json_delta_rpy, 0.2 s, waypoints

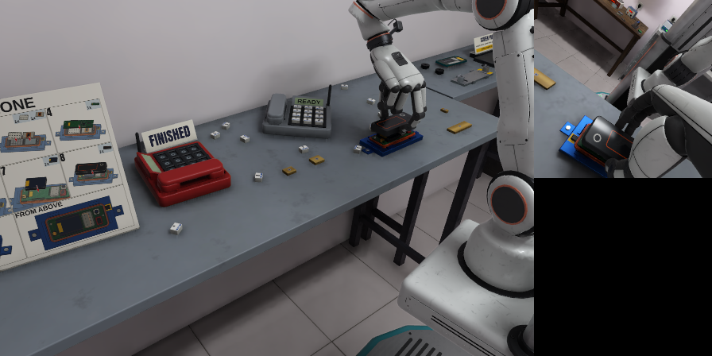R 458 -201 72, 0 1 -100, -99 14 0, 54, tips 22 29 177, 34 103 178, 9 104 177, -14 61 80, -31 59 72. Base. Camera -55 822 616, 57 -59 -56, -71 -71 2

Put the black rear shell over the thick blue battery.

{"arm": {"position": {"x": -0.6, "y": -2.6, "z": -1.2}, "rotation": {"roll": -0.2, "pitch": -0.1, "yaw": -0.1}, "grip": 0.29, "thumb": {"thumb_x": 1.3, "thumb_y": 9.2, "thumb_z": -1.3}, "index": {"index_x": -0.5, "index_y": -5.3, "index_z": -0.8}, "middle": {"middle_x": -0.1, "middle_y": -3.9, "middle_z": -0.9}, "ring": {"ring_x": -0.2, "ring_y": 0.4, "ring_z": -0.4}, "little": {"little_x": 0.6, "little_y": -0.1, "little_z": 0.1}}, "base": {"forward": 0.0, "left": 0.4, "turn_left": 0.0}}
